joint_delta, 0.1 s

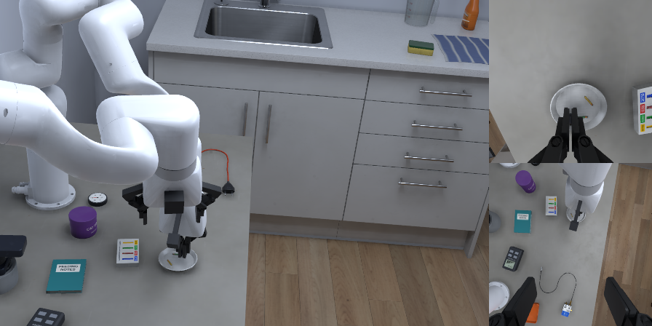R joints 30 -26 -8 135 17 65 -79, 383 -138 1089, -1 35 -94, 100 8 1, 89. L joints 51 11 -14 138 5 30 -69, 408 71 850, 2 -1 -100, -98 20 -3, 3. Camera 400 -1117 1787, 9 85 -51, 100 -7 7

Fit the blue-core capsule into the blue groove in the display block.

L504414522631473359389497
